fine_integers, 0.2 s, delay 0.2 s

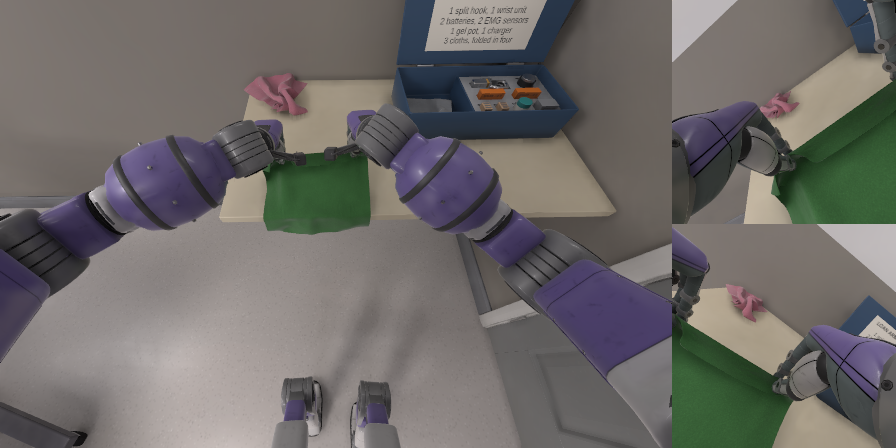R 595 -43 865, 24 3 -97, 97 10 24, 0, tips 18 41 125, 22 55 127, 4 48 125, -13 47 122. L 595 132 844, 24 1 -97, -97 -5 -24, 0, tips 17 -39 125, 21 -54 127, 4 -52 126, -12 -47 122. Base. Head 0 60. Camera 156 0 1285, 50 0 -87, 0 -100 0
59472,-4346,86515,19901,21993,2718,0,1777,4090,12463,2221,5479,12675,381,4766,12463,-1287,4713,12161,59513,13205,84410,-21426,20326,-2516,0,1707,-3935,12544,2068,-5414,12671,415,-5155,12593,-1236,-4721,12199,0,0,0,-11,10487

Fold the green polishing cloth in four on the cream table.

59481,-4374,86537,19902,21996,2718,0,1720,5967,11718,2042,4026,12152,437,4352,12268,-1285,4732,12157,59537,13234,84397,-21429,20324,-2514,0,1735,-6090,11678,2029,-3868,12100,456,-4533,12292,-1233,-4704,12190,2892,0,0,-13,10487
